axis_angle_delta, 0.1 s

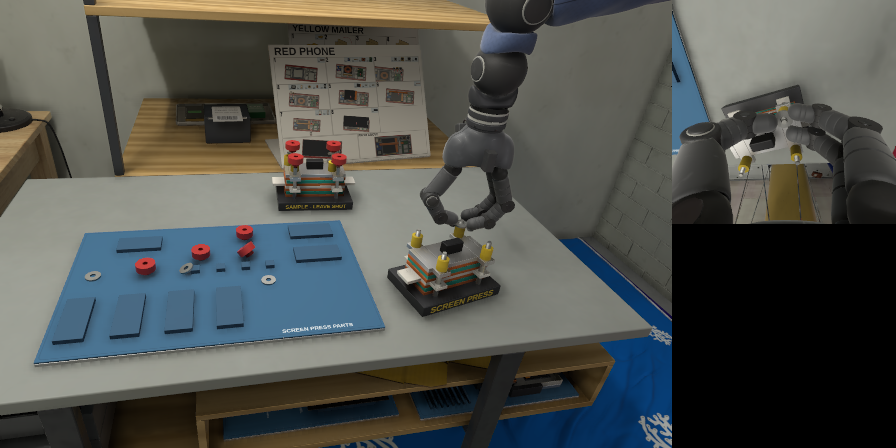R 596 -332 100, 0 0 -100, -50 -86 0, 10, tips 0 -19 159, 15 14 160, -15 13 160. Base. Camera 170 296 522, 66 -54 -52, -60 -80 7

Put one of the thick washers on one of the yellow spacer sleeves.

position: -0.1 -0.1 -0.2; gripper: 0.0; thumb: 0.0 0.3 -0.2; index: 0.0 -0.3 -0.1; middle: 0.0 -0.3 -0.1
base: 0.0 0.0 0.0
